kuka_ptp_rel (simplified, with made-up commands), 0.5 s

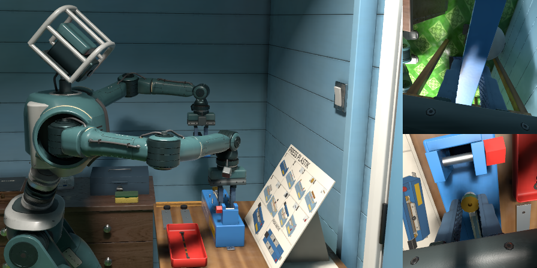R joints 90 35 -94 85 -90 86 138, 525 -175 902, 0 -1 -100, -100 -4 0, 24. L joints 112 56 -115 77 103 -86 -73, 519 406 972, 0 -1 -100, 100 -1 0, 25. Torso joints 361. Base. Camera 230 -1763 1477, 13 97 -21, 99 -13 2

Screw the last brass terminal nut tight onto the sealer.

R: PTP_REL {A1 -0.18, A2 -0.10, A3 0.22, A4 -0.29, A5 -0.08, A6 0.19, A7 13.52}
R: GRIP(0.2)
L: PTP_REL {A1 -0.04, A2 -0.05, A3 0.00, A4 -0.08, A5 0.02, A6 0.01, A7 -0.03}
L: GRIP(0.1)
